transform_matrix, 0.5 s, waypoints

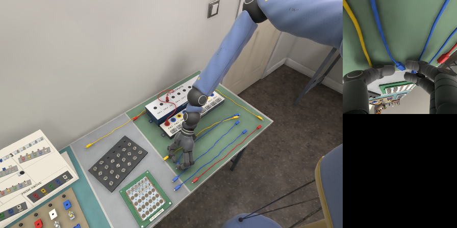R 581 -262 11, 18 55 -82, -78 59 22, 20, tips 0 -22 158, 15 21 160, -15 21 160. Base. Camera 494 119 921, 15 -60 -79, -98 -20 -4
matrix: -0.600 -0.780 0.179 0.581 -0.599 0.586 0.546 -0.262 -0.531 0.220 -0.818 0.011; gripper: 0.020; thumb: 0.000 -0.022 0.158; index: 0.015 0.021 0.160; middle: -0.015 0.021 0.160
base: 0.000 0.000 0.000

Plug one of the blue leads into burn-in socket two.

matrix: -0.600 -0.780 0.179 0.580 -0.599 0.586 0.546 -0.263 -0.531 0.220 -0.818 0.013; gripper: 0.008; thumb: 0.000 -0.016 0.156; index: 0.015 0.016 0.158; middle: -0.015 0.016 0.158
